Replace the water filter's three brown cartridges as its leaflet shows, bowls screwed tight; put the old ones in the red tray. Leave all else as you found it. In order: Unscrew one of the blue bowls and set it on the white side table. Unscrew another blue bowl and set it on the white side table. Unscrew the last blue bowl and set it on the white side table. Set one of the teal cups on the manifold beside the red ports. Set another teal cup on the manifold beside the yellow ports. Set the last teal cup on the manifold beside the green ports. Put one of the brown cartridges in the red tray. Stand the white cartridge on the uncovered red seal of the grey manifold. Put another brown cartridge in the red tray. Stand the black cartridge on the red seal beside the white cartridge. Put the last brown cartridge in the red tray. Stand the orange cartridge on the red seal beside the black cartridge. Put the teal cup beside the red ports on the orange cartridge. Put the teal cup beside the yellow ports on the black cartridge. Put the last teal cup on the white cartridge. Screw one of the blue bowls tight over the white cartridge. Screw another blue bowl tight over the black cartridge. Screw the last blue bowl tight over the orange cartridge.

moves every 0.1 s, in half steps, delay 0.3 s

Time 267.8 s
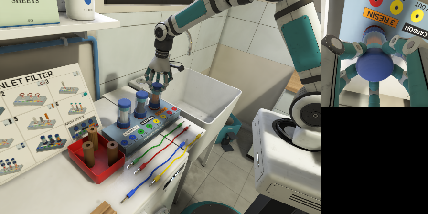C535 R514604452500600500402500481048t500469645i530489645m518527646r481526645l470490645e580487396

R500496500500606500500i462515473
R502496500500608500500
R502494500500608500500
R500496500500608500500
R500496500500608498500
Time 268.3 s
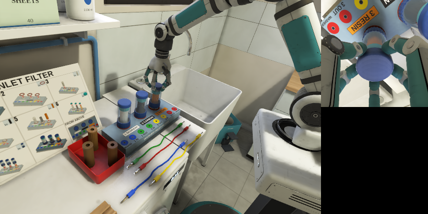C535 R514604452500600500430500572048t500468645i530489645m518526646r481526645l470490645e580487396

R502494500500608498500
R502496500502606500500
R502496500502606500500
R502494500500608500500
R502496500498608500500i462515474m478464473r525468474
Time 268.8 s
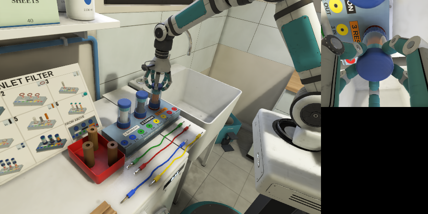C535 R514604452500600500523500597048t500469645i530489645m518527646r481525645l470490645e580487397

R502496500500608500500t500517492i477510488m486478488r515480488l524507488
R502494500500608500500t500502499i497501499m498498499r502498499l503501499
R502496500500608500500t500499500i500500501m500501500r499500500l500500501
R502496500500606500500i500499500l500500499
R502498500500594500500t500500499r500499500l500500499
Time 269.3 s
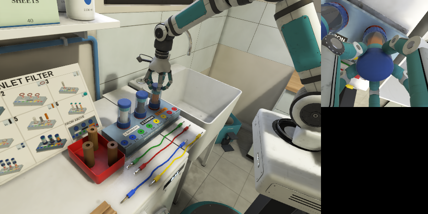C535 R514605452500600500594500535048t500468645i531489645m519527646r481526645l470490646e580487396

R502498498500556500500t500500499i500500499m500500499r500500499
Rt500496499i504499499m502503499r498502499l497499499
Rt500491501i508498500m505507500r495506500l492497500
Ri508498501m505506501r495507501l491496501
Rt500495501i505499501r497505501l494498501
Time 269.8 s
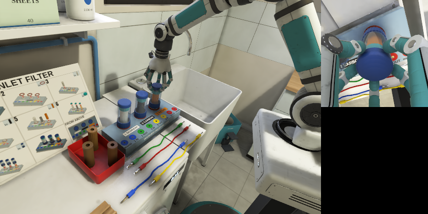C535 R514604452500600500589500454053t500466645i533488646m520529646r479528646l467490646e580487396

R502498500500486500500l498499501
R502498500500448500500m501500500
R502500500500412500500
R502500498500398500500
R502498498500396500500
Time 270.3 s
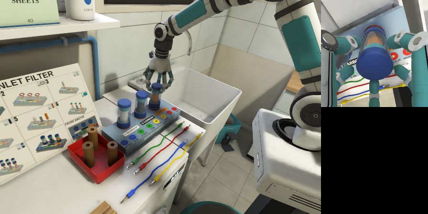C535 R514604452500600500590500457069t500457646i540487646m525535647r475534646l459487647e580487396

R502498498500394500500
R502498500498394500500
R502498500498396500500
R502498500500396500500
R504498499500394502500
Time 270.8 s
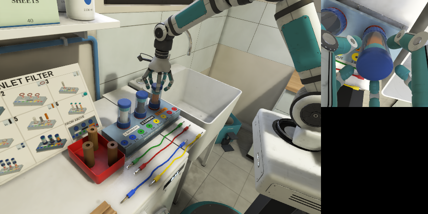C535 R514604452500600501590500543070t500457646i540487646m525535646r475535646l459487647e580487396

R502498498500394502500
R502498500500394500500
R502498500500396500500
R502498500500396500500
R502498498500394500500
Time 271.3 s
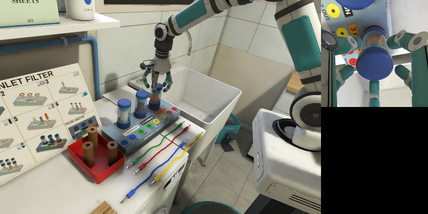C535 R514604452500600500515500599070t500457646i540487646m525535646r475535646l459487647e580487396

R502498498500394500500
R502498500500396500500
R502498500500396500500
R502498500500394500500
R502498498500394500500
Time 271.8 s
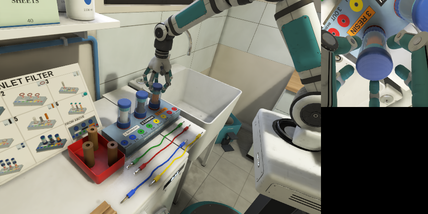C535 R514604452500600500426500568070t500457646i540487646m525535646r475535646l459487647e580487396

R502498498500394500500
R502498498500396500500
R502498500500396500500
R502498500500394500500
R502500500500394500500
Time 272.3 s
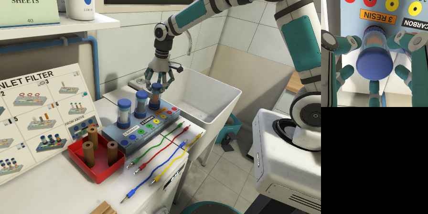C535 R514604452500600500403500477070t500457646i540487646m525535646r475535646l459487647e580487396

R502500498500396500500
R502498498500396502500
R502496498500394502500
R502498500500394500500t500502500i498501500m499498500r501499500l503501499
R502498500500394500500t500505500i495502500m497496500r503496500l506502499
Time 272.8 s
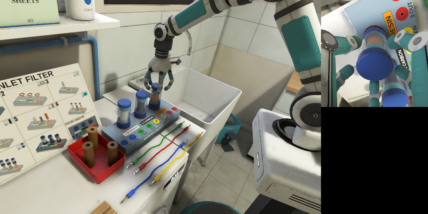C535 R514604452500600500464500407070t500457646i540487646m525535646r475535646l459487647e580487396

R502498500500422500500t500508500i492503500m495493500r505493500l509503500
R502498500500500500500t500510500i490503500m493491500r506491500l510503500
R502500498500572500500t500505499i492503498m495493498r505493498l508502498
R502500498500602500500t500499500i499500500m499500500r500501500l501500500
R502498498500608500500t500509497i487505495m491489495r508489495l514504495
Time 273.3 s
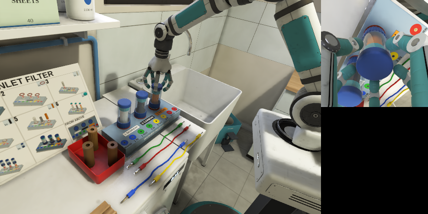C535 R514604452500600500551500414061t500462646i536488646m523531647r477531646l464488646e580487396

R502498500500608500500t500522491i471510485m481476485r518476486l530510485
R502498500500608500500t500532482i459514471m474465471r525465472l542514471
R502498500500608500500t500530483r525466473
R502496498500608500500i460513472m474467472l540512472
R500496498500606500500m473467472
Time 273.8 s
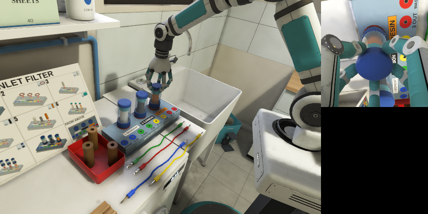C535 R514604452500600500481500402050t500467646i531489646m520526646r480527646l469490646e580487397

R500496498500606500500
R500496500500608500500
R500496500500608498500
R500496500500608498500
R502496500500608500500
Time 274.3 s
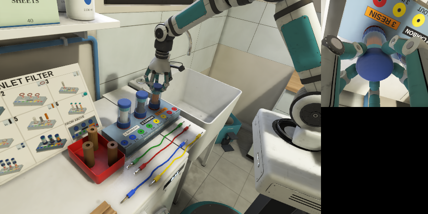C535 R514605452500600500404500472048t500469645i530490646m520525646r481526645l470491646e580487397

R502496500500608500500
R502496500500606500500
R502496500500606500500
R502496500500608500500
R502496500500608500500
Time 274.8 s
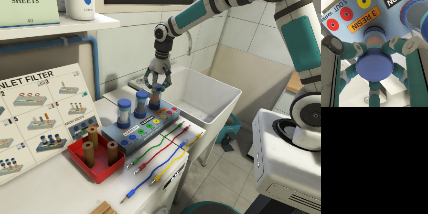C535 R514605452500600500424500565048t500469645i530489646m520525646r481526645l470490646e580487397

R502496500500608500500i461514472m472468472
R502496500500608500500
R502496500500608500500
R502496500500608500500r526468473
R502496500500606500500
